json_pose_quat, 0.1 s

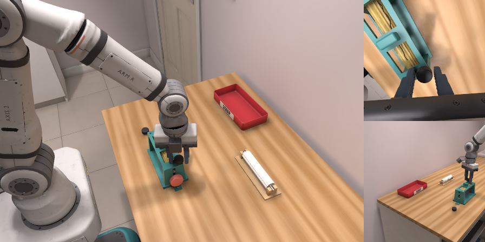R 434 -77 104, 0 1 -100, 90 -44 0, 33. Base. Camera 258 -594 750, 26 69 -68, 91 -41 -7
{"arm": {"position": [0.434, -0.077, 0.104], "rotation": [0.001, -0.849, -0.528, -0.003], "gripper": 0.033}, "base": [0.000, 0.000, 0.000]}

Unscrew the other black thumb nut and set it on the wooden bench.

{"arm": {"position": [0.435, -0.077, 0.105], "rotation": [0.000, -0.959, -0.282, -0.003]}}
